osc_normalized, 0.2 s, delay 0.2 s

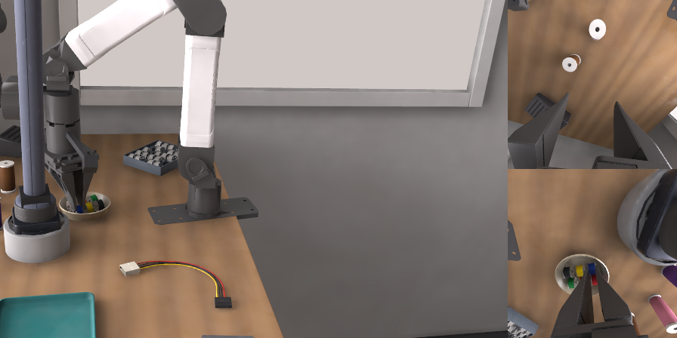R 83 -76 830, 2 -1 -100, -32 95 -1, 11. L 258 88 921, 2 -1 -100, -3 100 -1, 75. Camera -983 59 1367, 84 -37 -40, -37 -93 7

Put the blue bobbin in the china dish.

[0.004, -0.008, -0.013, -0.012, -0.003, 0.000, 0.52, 0.000, 0.000, 0.000, 0.000, 0.000, 0.000, -1.00]
